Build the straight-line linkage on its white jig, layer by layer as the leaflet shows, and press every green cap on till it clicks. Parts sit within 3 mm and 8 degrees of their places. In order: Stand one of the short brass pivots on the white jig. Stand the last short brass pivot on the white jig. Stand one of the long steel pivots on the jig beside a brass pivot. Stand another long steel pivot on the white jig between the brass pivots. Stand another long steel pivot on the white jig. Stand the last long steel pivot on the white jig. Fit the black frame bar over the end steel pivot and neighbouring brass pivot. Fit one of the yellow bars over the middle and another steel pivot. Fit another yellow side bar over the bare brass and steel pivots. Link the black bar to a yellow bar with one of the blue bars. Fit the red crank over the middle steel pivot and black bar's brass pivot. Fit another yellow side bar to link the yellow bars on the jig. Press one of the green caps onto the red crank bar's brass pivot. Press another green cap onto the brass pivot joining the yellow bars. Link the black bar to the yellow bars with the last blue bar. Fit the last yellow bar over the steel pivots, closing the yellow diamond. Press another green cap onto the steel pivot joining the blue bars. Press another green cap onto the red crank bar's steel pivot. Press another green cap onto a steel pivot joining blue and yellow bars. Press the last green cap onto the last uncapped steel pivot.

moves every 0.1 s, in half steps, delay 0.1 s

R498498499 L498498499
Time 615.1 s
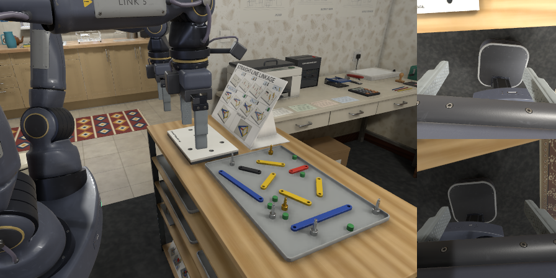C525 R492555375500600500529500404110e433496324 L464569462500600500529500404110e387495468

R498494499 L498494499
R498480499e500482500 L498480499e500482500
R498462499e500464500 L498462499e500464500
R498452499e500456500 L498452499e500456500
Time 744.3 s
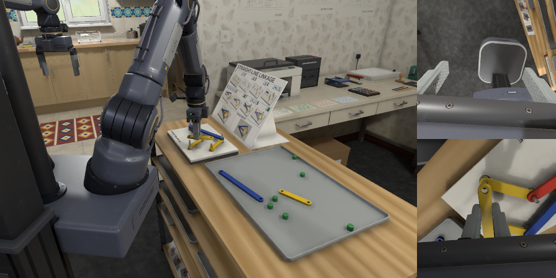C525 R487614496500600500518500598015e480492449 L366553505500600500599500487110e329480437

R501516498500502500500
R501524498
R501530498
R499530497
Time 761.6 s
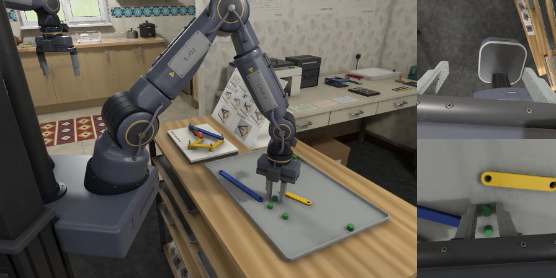C525 R547630421500600500586500449028e510503430 L366553505500600500599500487110e330480437

hold
hold
hold
hold
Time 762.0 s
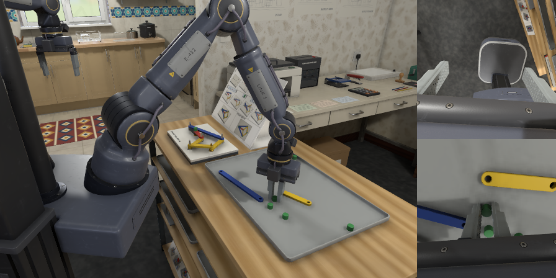C525 R547630421500600500586500449015e510503430 L366553505500600500599500487110e330480437

hold
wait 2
R499484497
R497466501
R489440511
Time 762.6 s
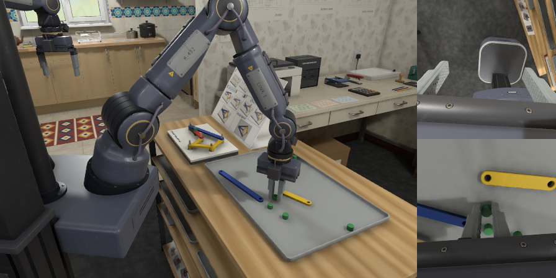C525 R547628421500600500586500449015e509502430 L366553505500600500599500487110e330480437

R480422524
R465428551
R453448572
R445472582
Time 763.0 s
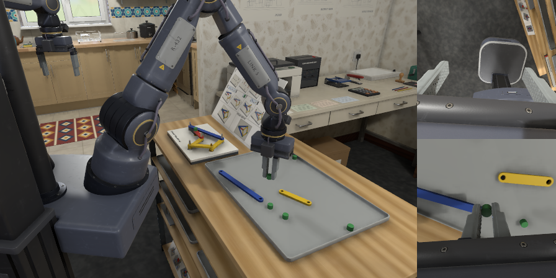C525 R542613430500600500586500449015e498492428 L366553504500600500599500487110e330480437

R442486589
R441494591
R441498591
R442500589e464500544
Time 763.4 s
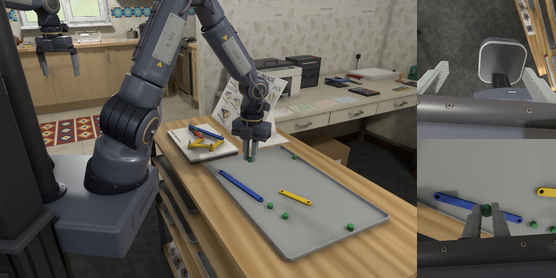C525 R528611452500600500586500449015e487488434 L366553505500600500599500487110e330480437

R442498589
R442498589
R443498587
R441500591
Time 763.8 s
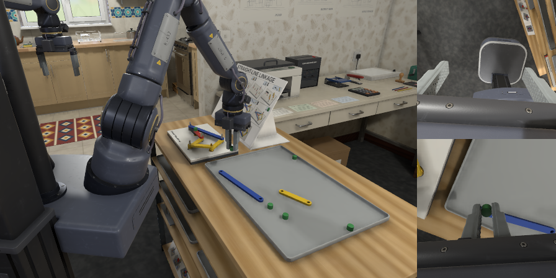C525 R515611471500600500586500449015e478488444 L366553505500600500599500487110e329480437

R442500589
R447502582
R454504570
R467506552
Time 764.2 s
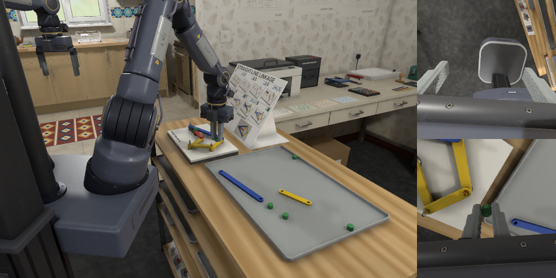C525 R504611488500600500586500449015e471491451 L366553505500600500599500487110e329480437

R479508533
R491508513
R497508503
hold
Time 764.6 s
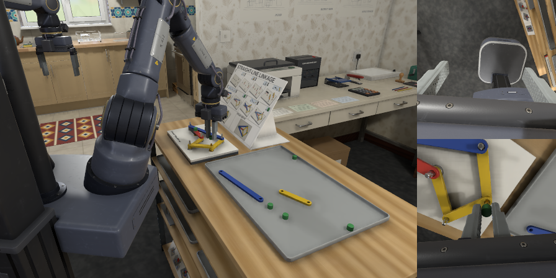C525 R500613494500600500586500449015e468493456 L366553505500600500599500487110e329480437

hold
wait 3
R501500496
hold
hold
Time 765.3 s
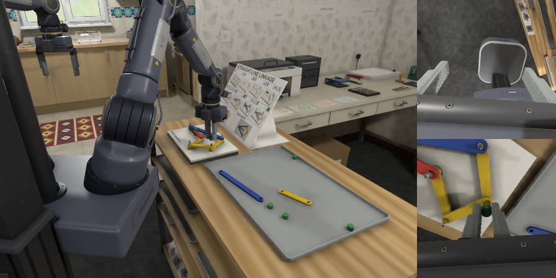C525 R500614494500600500586500449015e469494457 L366553505500600500599500487110e329480437

hold
R499504497
R499512497
R499516497
R499518497
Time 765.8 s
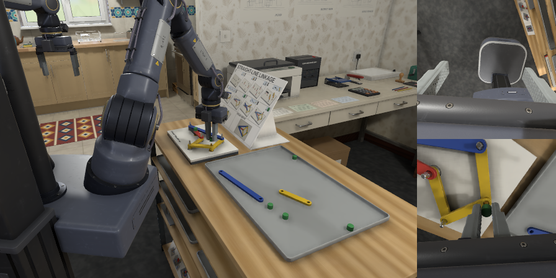C525 R500616494500600500586500449015e469495458 L366553505500600500599500487110e329480437

R499520497
R501518498
R500516500
R500514500
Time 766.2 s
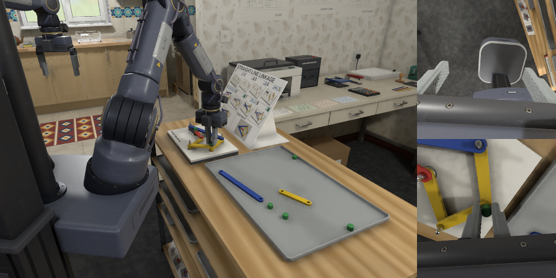C525 R500619494500600500586500449015e470497460 L366553505500600500599500487110e329480437

R501512498
hold
hold
hold
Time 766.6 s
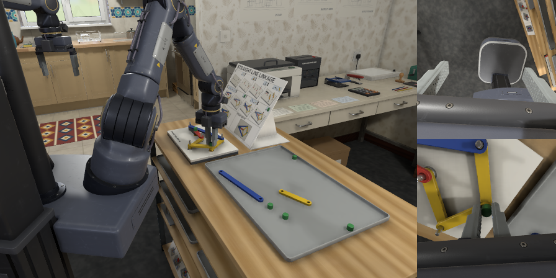C525 R500620494500600500586500449015e470497460 L366553504500600500599500487110e330480437

R501502498
R501494498
R501492498
hold
hold
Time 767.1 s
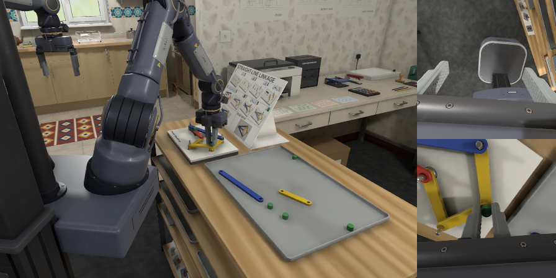C525 R500619494499600500586500449015e470497460 L366553505500600500599500487110e329480437

hold
R501502498
R501506498500500500510
R501506498
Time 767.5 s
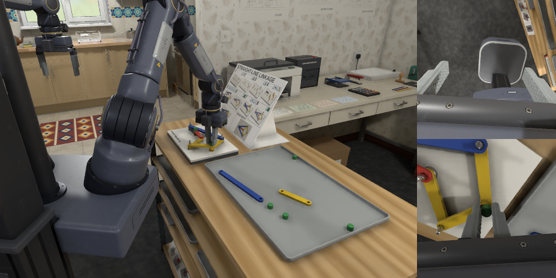C525 R500619494499600500586500449015e470497460 L366553505500600500599500487110e329480437

hold
hold
hold
hold
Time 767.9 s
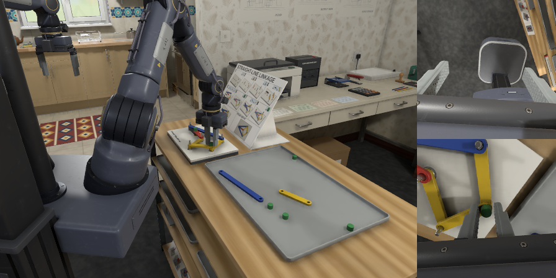C525 R500620494499600500586501449025e471497460 L366553505500600500599500487110e329480437

R499496497
R499484497
R500470494500496500500
R509460478500486500503e494474470
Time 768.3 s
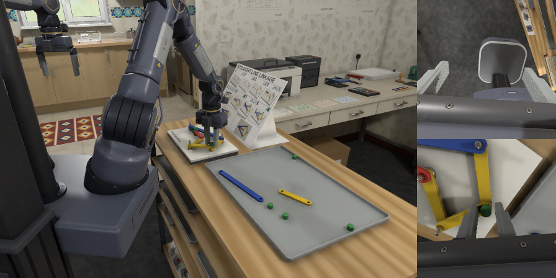C525 R500618494500600500586500449025e470495458 L366553505500600500599500487110e329480437

R516458459500474500500
R526470439500468500500
R531484424500464500500
R533492421500464500500
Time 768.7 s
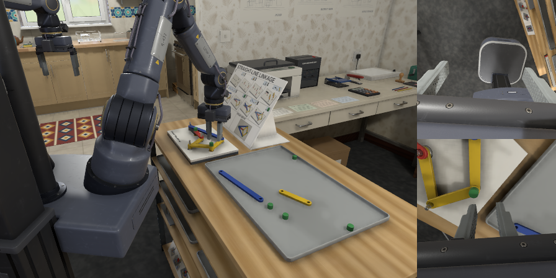C525 R504611486500600500593500464028e472490450 L366553505500600500599500487110e329480437

R535496421500462500500
R533498421500462500500
R533500421501464498500
R533500421498464499500
